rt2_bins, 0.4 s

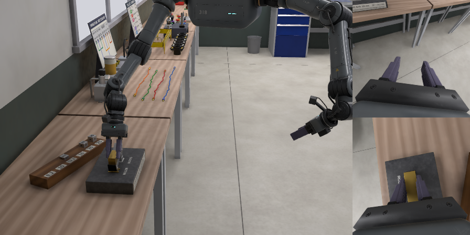R 677 -245 115, 48 13 -87, 26 -97 0, 28. L 416 417 201, -26 -72 -64, -94 35 0, 56. Base. Camera 2002 509 871, -87 -32 -37, -35 94 0

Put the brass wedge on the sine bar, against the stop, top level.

0 130 129 123 128 128 128 115 128 128 128 128 128 128 104 128 128 128
